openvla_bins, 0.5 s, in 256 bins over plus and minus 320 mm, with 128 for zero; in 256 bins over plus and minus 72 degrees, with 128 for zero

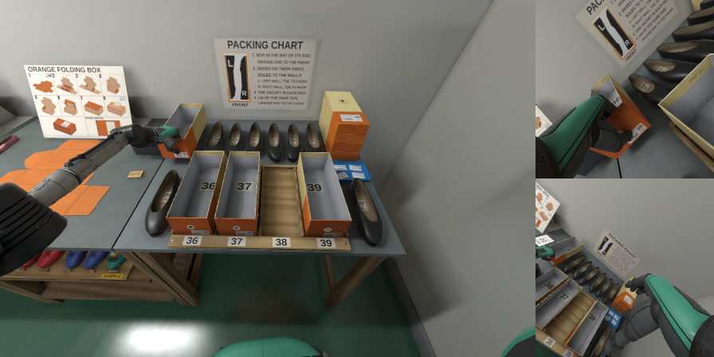R 97 -313 205, -1 70 71, -8 -71 70, 96, tips 15 -12 123, 21 106 124, 4 106 125, -13 107 122, -28 104 102. L -340 -108 757, -1 49 87, -21 85 -48, 0, tips 16 -39 124, 21 -52 125, 4 -50 125, -13 -48 122, -27 -49 109. Base. Head -5 41. Camera 540, 1 -70 -71

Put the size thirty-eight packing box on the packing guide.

128 128 128 128 128 128 255 128 128 128 128 128 128 128 128 128 128 128 128 128 128 128 152 119 94 128 128 128 0 128 128 128 128 128 128 128 128 128 128 128 128 128 128 128 128 128 128 128 128
